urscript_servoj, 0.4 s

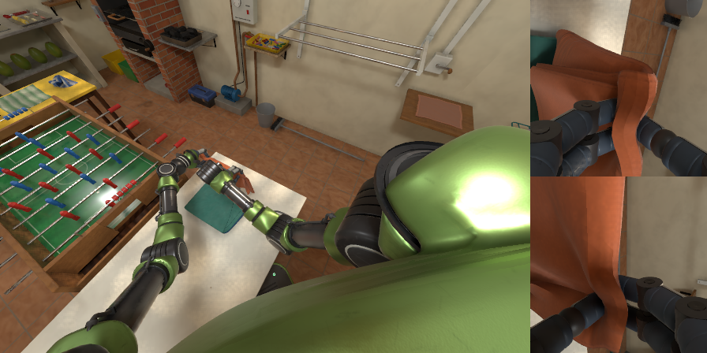R joints -27 16 91 -16 -106 75, 597 -118 238, 47 -67 -57, 38 -43 82, 3, tips 0 -17 142, 12 3 146, -12 2 147. L joints -7 28 62 76 -46 101, 755 5 229, 37 -52 -77, 50 -59 64, 4, tips 0 17 144, 12 -4 147, -12 -3 146. Torso joints 776. Base. Head -26 57. Camera 111 -17 968, 48 -24 -84, -43 -90 1
servoj([-0.4643, 0.2761, 1.5831, -0.2755, -1.8443, 1.3036]) # right
rq_move(249) # right
set_thumb([0.000, -0.017, 0.142]) # right
set_index([0.012, 0.003, 0.146]) # right
set_middle([-0.012, 0.002, 0.147]) # right
servoj([-0.1213, 0.4811, 1.0797, 1.3325, -0.8001, 1.7629]) # left
rq_move(247) # left
set_thumb([0.000, 0.017, 0.144]) # left
set_index([0.012, -0.004, 0.147]) # left
set_middle([-0.012, -0.003, 0.146]) # left
set_torso([0.776])
set_base([0.000, 0.000, 0.0000])
set_head([-0.4501, 1.0004])

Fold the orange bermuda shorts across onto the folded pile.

servoj([-0.4682, 0.2727, 1.5876, -0.2693, -1.8466, 1.3096]) # right
rq_move(255) # right
set_thumb([0.000, 0.009, 0.129]) # right
set_index([0.012, -0.020, 0.132]) # right
set_middle([-0.012, -0.022, 0.131]) # right
servoj([-0.1178, 0.4776, 1.0814, 1.3354, -0.8044, 1.7580]) # left
rq_move(255) # left
set_thumb([0.000, -0.013, 0.128]) # left
set_index([0.012, 0.021, 0.132]) # left
set_middle([-0.012, 0.020, 0.132]) # left
set_base([0.000, 0.000, -0.0005])
